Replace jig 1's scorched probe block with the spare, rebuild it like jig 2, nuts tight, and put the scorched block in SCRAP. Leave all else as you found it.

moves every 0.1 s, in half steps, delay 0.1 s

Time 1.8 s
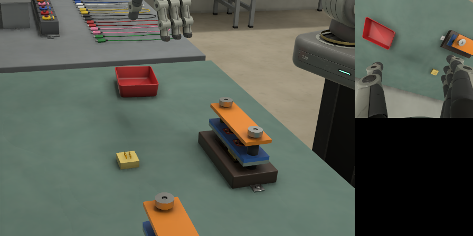C526 R490576537500600500559500419152t500408676i530590678m500590678r470590678e580476561

hold
Ri500503499r500503499
Ri500513494r500513494
Ri500520490r500520490
Ri500528483r500528483
Ri500522485r500522485
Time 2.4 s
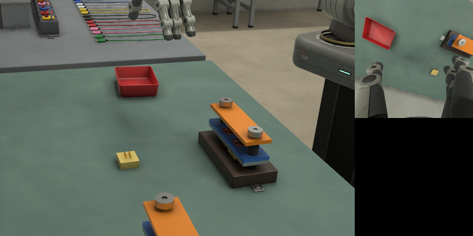C526 R490576537500600500559500419152t500408676i530605671m500590678r470605671e580476561

Ri500512491r500512491
Ri500506494r500506494
hold
Rt500501500m500499500
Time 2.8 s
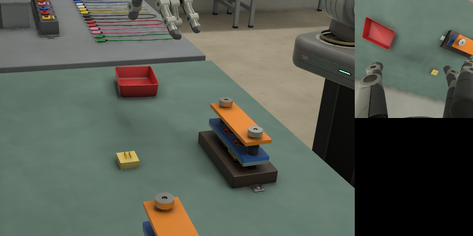C526 R490576537500600500559500419152t500407676i530621660m500590678r470621660e580476561

R514504488500516500500t500509500m500491500
R533512467500538500500t500512500m500488500
R549516451500556500500t500511500m500489500
R558518443500566500500t500509499m500490499
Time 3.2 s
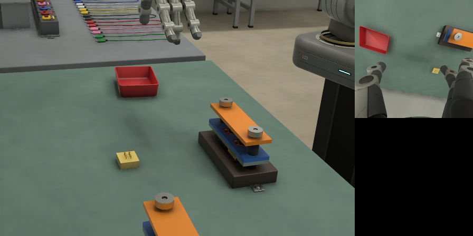C526 R495578532500600500541500409140t500417677i530619662m500580679r470619662e582475560

R562520442500570500500t500508499m500489499
R561520441500572500500t500507499m500489499
R561520441500572500500t500506500m500488500
R561520441499570498500t500507500m500487500
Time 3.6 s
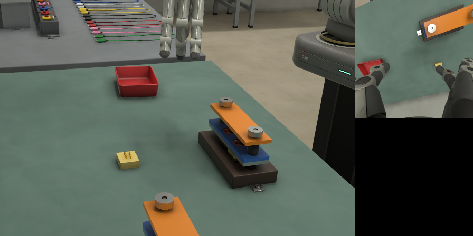C526 R508583519500600501488501401117t500426676i530619662m500567678r470619662e589473558

R561520441497570500500t500508500m500487500
R559520442500570500500t500509500m500488500
R559520442500572500500t500509500m500488500
R559520442498570501500t500509500m500488500
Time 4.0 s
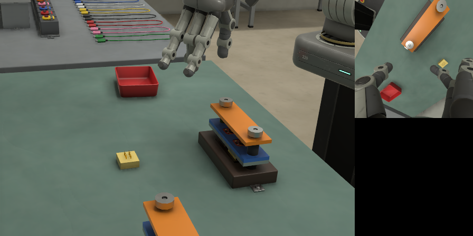C526 R522587505500600501438500422094t500434676i530619662m500552678r470619662e593472556

R560520443499568498500t500509500m500488500
R551518450499560498500t500510500m500488500
R540514460499548498500t500510500m500488500
R524508476498530501500t500510500m500495500
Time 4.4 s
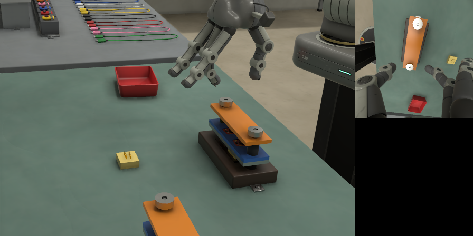C526 R534592494500600501408500461070t500444676i530619662m500537678r470619662e595472553

R509502492t500511500m500495500
Rt500512500
Rt500512500
Rt500512500
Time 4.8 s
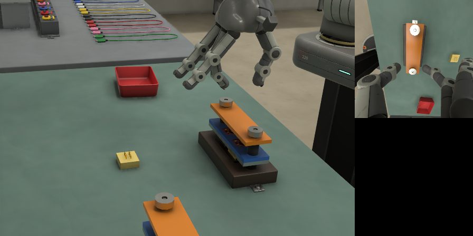C526 R536592491499600500405499469052t500456676i530619662m500531678r470619662e596472552

Rt500504499i500505496m500492498r500505496
Rt500501500i500506495m500500501r500506495
Rt500504499m500497499
Rt500513497i500500499m500486496r500500499
